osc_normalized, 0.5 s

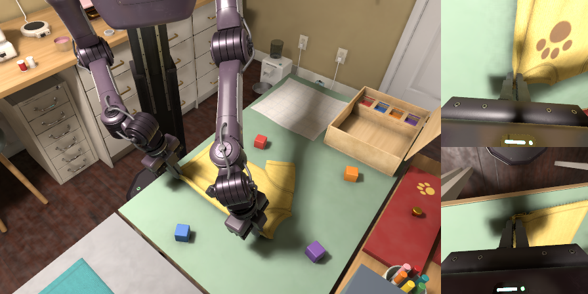R 359 -30 21, 5 33 -94, -53 81 25, 4. L 616 119 22, 5 32 -95, -53 81 25, 5. Base. Camera 978 -103 759, -66 23 -72, 33 94 -1

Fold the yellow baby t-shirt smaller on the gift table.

[0.001, 0.002, -0.002, -0.005, 0.002, 0.000, 0.70, 0.000, 0.000, 0.000, 0.000, 0.000, 0.000, 0.71, 0.000, 0.000, 0.000]
